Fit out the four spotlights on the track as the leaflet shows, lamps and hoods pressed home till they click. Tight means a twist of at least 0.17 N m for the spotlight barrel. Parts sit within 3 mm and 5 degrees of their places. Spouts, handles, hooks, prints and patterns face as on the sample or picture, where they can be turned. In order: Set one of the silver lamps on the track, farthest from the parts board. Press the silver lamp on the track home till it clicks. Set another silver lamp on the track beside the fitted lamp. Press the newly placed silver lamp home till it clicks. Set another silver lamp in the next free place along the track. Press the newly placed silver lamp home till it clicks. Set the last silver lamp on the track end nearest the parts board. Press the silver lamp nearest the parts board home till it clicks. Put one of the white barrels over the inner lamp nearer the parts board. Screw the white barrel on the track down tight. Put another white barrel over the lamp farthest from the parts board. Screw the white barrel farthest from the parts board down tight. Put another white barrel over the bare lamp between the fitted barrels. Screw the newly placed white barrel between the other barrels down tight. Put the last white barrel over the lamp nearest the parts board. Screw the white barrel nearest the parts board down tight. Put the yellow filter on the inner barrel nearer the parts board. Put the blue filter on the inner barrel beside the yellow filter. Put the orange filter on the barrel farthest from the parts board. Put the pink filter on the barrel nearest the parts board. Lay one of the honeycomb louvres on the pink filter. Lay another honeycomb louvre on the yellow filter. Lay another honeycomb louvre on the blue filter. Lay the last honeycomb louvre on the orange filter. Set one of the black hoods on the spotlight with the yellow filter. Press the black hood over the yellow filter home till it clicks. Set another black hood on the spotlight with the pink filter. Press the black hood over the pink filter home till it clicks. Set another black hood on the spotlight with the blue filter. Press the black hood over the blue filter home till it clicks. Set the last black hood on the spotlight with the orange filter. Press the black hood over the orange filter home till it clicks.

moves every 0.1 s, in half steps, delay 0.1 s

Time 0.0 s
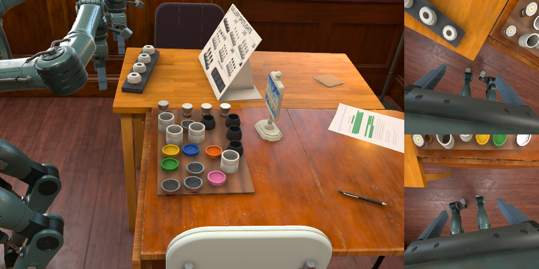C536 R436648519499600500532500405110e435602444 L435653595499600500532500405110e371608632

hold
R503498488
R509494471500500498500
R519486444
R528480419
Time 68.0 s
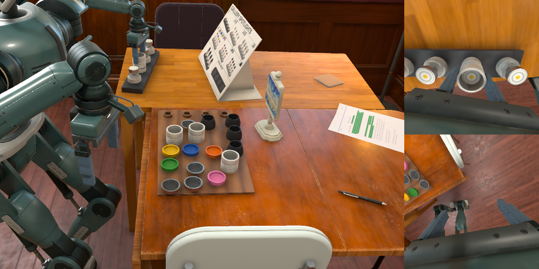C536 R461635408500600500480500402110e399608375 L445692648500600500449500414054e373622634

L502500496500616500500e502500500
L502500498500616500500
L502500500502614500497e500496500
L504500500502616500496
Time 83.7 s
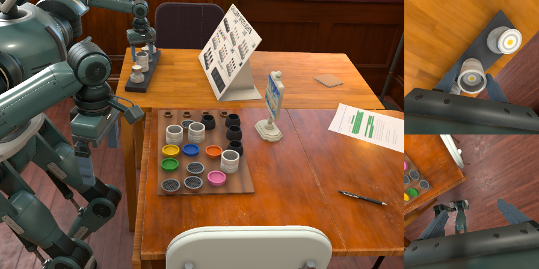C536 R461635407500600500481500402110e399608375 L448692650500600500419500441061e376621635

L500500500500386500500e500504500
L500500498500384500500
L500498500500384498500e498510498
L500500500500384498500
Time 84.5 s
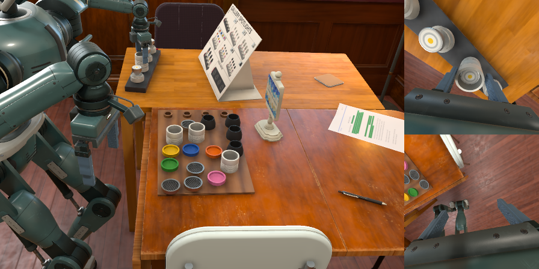C536 R461635407500600500480500402110e399608375 L447692650500600500566500425061e376623635

L500500498500384498500e496504498
L502500500500384498500
L502500500500384500500e500506500
L500500500500384500500
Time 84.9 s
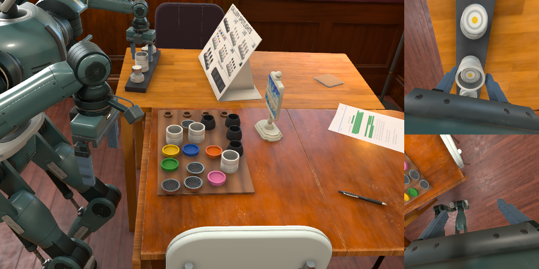C536 R461635407500600500480500402110e399608375 L447692650500600500600500498061e376624635

L500500500500384498500e496506498
L500500500500384498500
L500500500500384498500e498512498
L500500500500384498497
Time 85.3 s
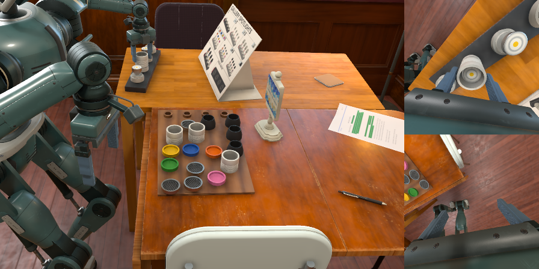C536 R461635407500600500481500402110e399608375 L447692650500600500569500573061e376625635

L500500500500384498496
L498500500500400500500e502508500
L500500500500476500497
L500500498500560500500
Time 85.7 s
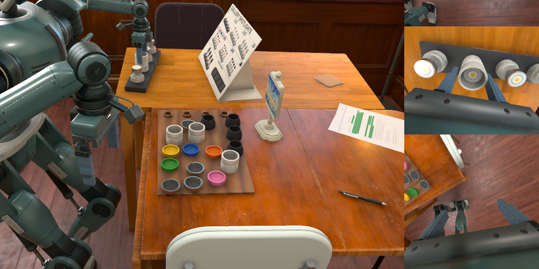C536 R461635408500600500481500402110e399608375 L447692650500600500517500599055e375626634

L500500496500608502497e498494500
L500500498500618502500
L500498498498620502500
L502498498500618500500e500496500
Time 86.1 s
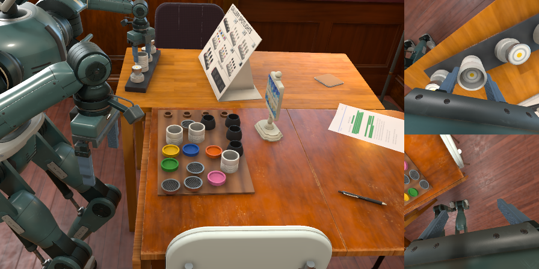C536 R461635407500600500480500402110e399608375 L447692650499600500582501557054e376624635

L502498500500616500500
L504500500500616500500
L504498502500616500500e504496502
L506498501500616500500
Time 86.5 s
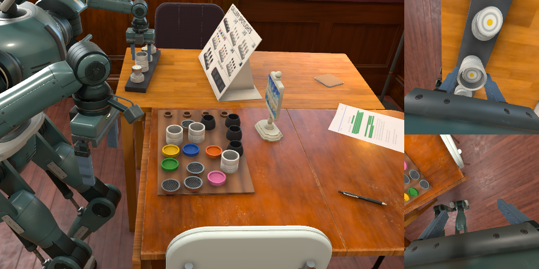C536 R460635407500600500481500402110e399608375 L447692650499600500598501478054e375623635

L506498501500616500500e504498502
L506498499500616500500
L506498499500618500500e500500500
L508498499502618500500
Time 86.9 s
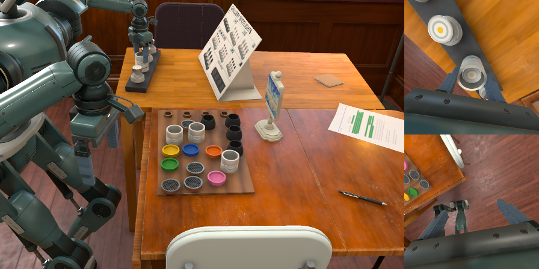C536 R461635408500600500481500402110e399608375 L446692650499600499549500413054e375622635

L508498497502616500500
L508498497500616500500e504498502
L508498495500618500500e504500502
L508498495500618498500e500498500
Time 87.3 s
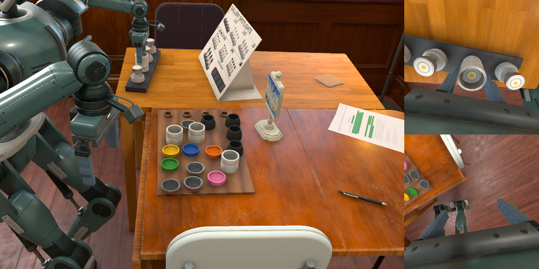C536 R460635408500600500480500402110e399608375 L447692650499600500469499405054e376622635

L505498493500616498500e500496500
L506498495500616500500
L504498496500618500500e502500500
L504498496500616500500
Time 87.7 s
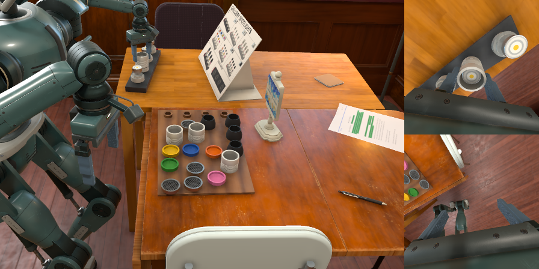C536 R461635408500600500480500402110e399608375 L447692650499600500408499460054e376621635

L504498496500614500500e500500500
L504498496500616500500
L504498496500616500500e500498502
L504498496500618500500
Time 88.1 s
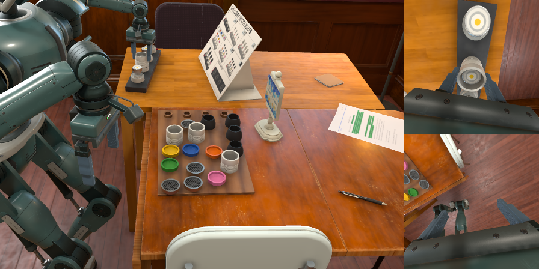C536 R461635408500600500480500402110e399608375 L447692650500600500408500540054e376620635

L504498496500616500500e504500502
L504498496500608502500
L504498496500572500500
hold
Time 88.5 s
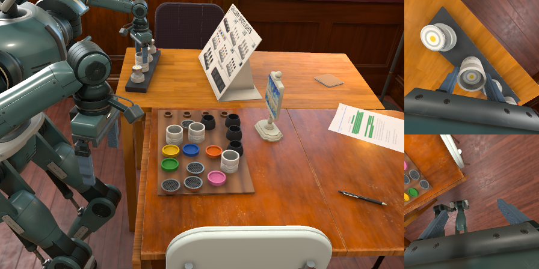C536 R461635408500600500481500402110e399608375 L447692650500600500457500590054e376619635

hold
hold
L504498496500456500507e502506502
L504498496500410500500
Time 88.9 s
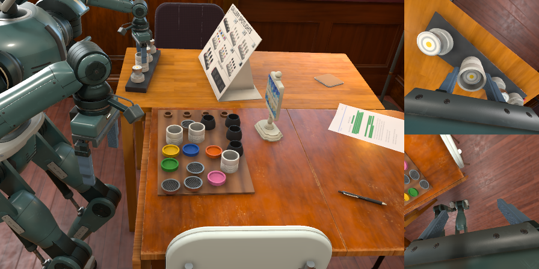C536 R461635408500600500481500402110e399608375 L447692650500600500449500586054e376620635

L504498496500388500500e502504502
L500500498500388500500
L500500500500388498500e498504502
L500500500500388498500
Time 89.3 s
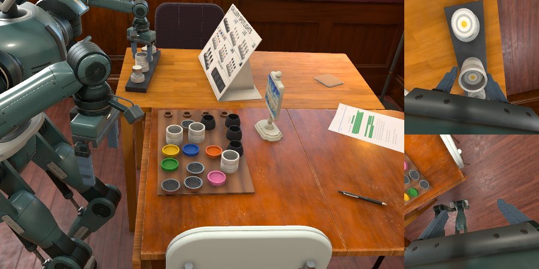C536 R461635407500600500480500402110e399608375 L447692650500600500406500533061e377620635

L500500500500388500500e498506500
L500500500500388500500
L500500500500388498500e498506500
L500500500500388498500
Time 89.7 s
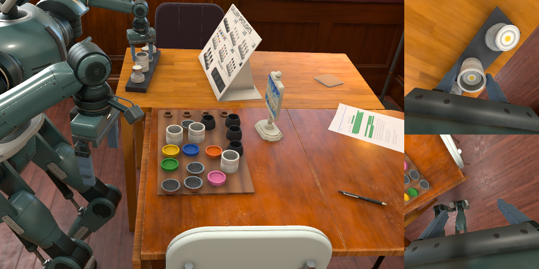C536 R461635407500600500481500402110e399608375 L448692650500600500416500446061e376621635

Re502500500 L500500500498388500500e500506500
L500500500498388500500
L500500500500388500500e502508500
L500500500500388500500
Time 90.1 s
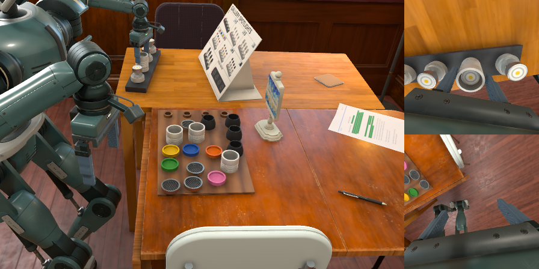C536 R461635407500600500480500402110e399608375 L447692650500600500480500402061e376622635

L500500500500390498500
L500500500500388498500e496506498
L500500500500388500500
L500500500500388500500
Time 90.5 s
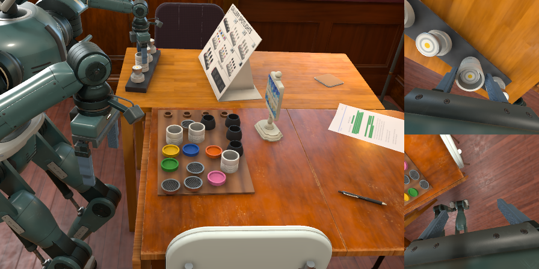C536 R461635407500600500480500402110e399609375 L447692650500600500557500418061e376623635

L500500500500388500500e500502500
L500500500500388498500
L500500500500388498500e496506498
L500500500500388498500
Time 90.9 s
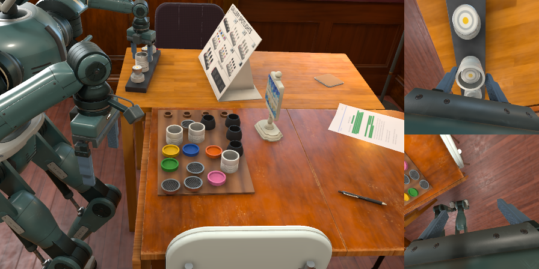C536 R461635407500600500481500402110e399609375 L447692650500600500599500484061e376623635

L500500500500390500500e496510498
L500500500500390500497
L500500500500388498500
L500500500500402498497
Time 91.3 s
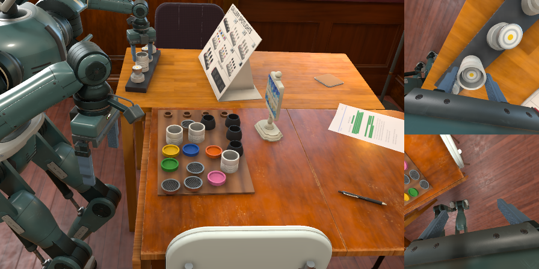C536 R461635407500600500481500402110e399609375 L448692650500600500580500559058e376624635

L500498500500476500500e496504498
L500500500500558502497
L500500500500602500500e500498500
L500500500500612500500
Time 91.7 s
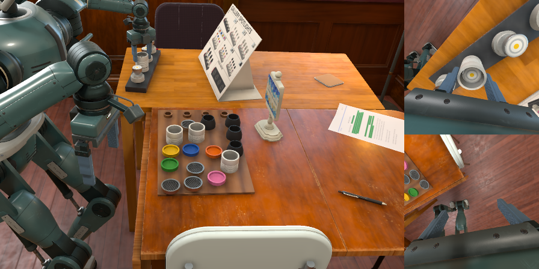C536 R461635407500600500481500402110e399608375 L447692650500600500590500543055e376624635

L502500500500612500500e500498500
L502500500500612500500
L502500502500610500500e500498500
L504500502500612500500
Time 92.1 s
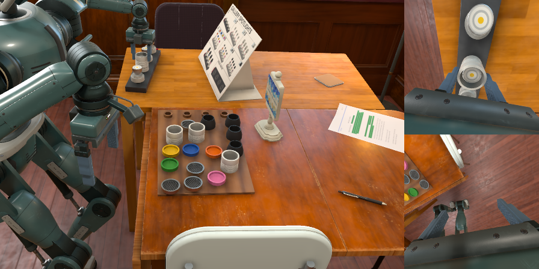C536 R460635407500600500481500402110e399608375 L447692650500600500594500465055e375623635

L506500501500612500500e504500502
L506500499502610500500
L506500499502612500500
L506498497500612500500e504494502
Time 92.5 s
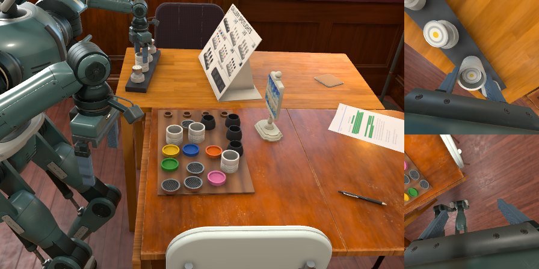C536 R460635408500600500481500402110e399608375 L447692650500600500540500409055e375622635

L506498497500612500500
L506498495500612500500e506502501
L506498495500612500500
L504498496500612500500
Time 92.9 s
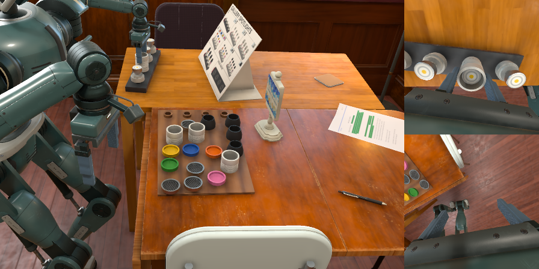C536 R461635408500600500480500402110e399608375 L447692650500600499462499407054e376622635

L502498496502610500500e502498500
L502498498502612500500
L502498498500612500500e500500500
L502498498500610500500
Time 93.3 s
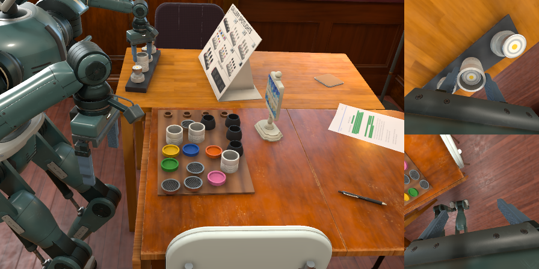C536 R461635407500600500481500402110e399609375 L447692650500600500407500462054e376621635

L502498498500610500500e500502498
L502498498500612500500
L504498500500612500500
L504498500500610500500e502498502
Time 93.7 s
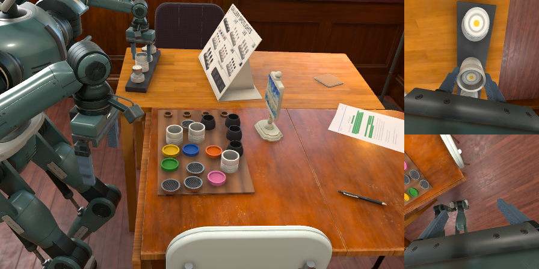C536 R461635408500600500481500402110e399609375 L447692650499600499408500540054e376620635

L504498498500612500500
L506498497502604500500
L506498497500568500500
L506498497500526500500
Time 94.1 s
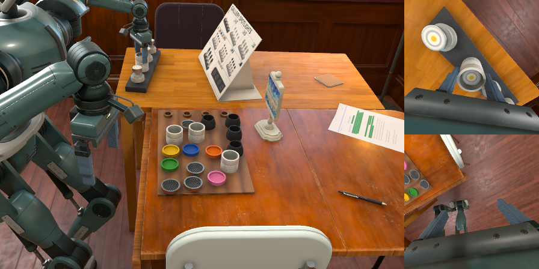C536 R460635408500600500481500402110e399609375 L447692650499600500453500588054e376619635

hold
hold
L506498495500500498490
L506498495500500498490
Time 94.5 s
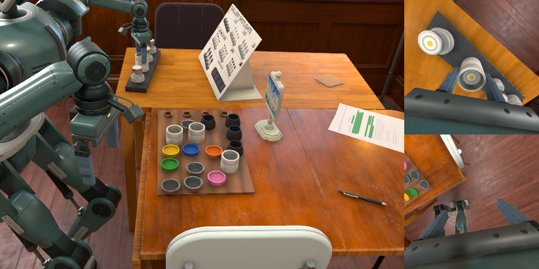C536 R460635408500600500481500402110e399609375 L447692650499600500455500589054e376619635

L506498495500500498490
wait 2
L506502495500502498500e500510502
L506504495500504498500
L506504495500504498500
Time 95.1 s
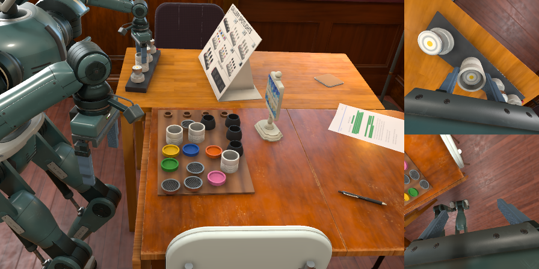C536 R460635408500600500481500402110e399608375 L447692650499600500456500590053e376620635

L506504495500504498500
hold
hold
L506504495500500498510
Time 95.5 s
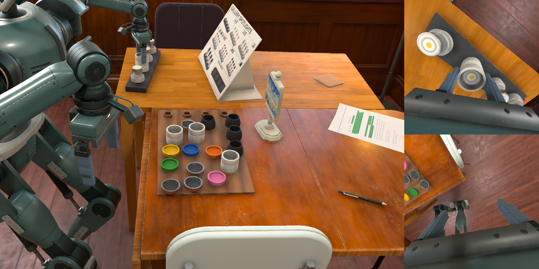C536 R460635407500600500481500402110e399608375 L447692650499600500458500591053e376620635

L506504495500500498508
hold
hold
L500498502
